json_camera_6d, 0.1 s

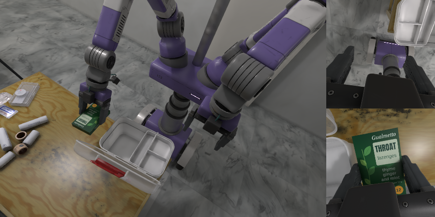R -262 27 621, -32 81 49, -90 -42 12, 75. L 115 78 490, -20 62 76, -84 -50 20, 94. Camera 695, 20 -62 -76
{"right": {"position": [-0.262, 0.027, 0.621], "rotation": [-0.304, 0.400, -0.864, -0.898, -0.424, 0.120], "gripper": 0.075}, "left": {"position": [0.115, 0.078, 0.490], "rotation": [-0.505, 0.599, -0.622, -0.841, -0.505, 0.196], "gripper": 0.094}}

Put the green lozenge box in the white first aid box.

{"right": {"position": [-0.214, 0.041, 0.616], "rotation": [-0.315, 0.403, -0.859, -0.894, -0.430, 0.126], "gripper": 0.072}, "left": {"position": [0.115, 0.079, 0.490], "rotation": [-0.504, 0.599, -0.622, -0.841, -0.505, 0.195], "gripper": 0.094}}
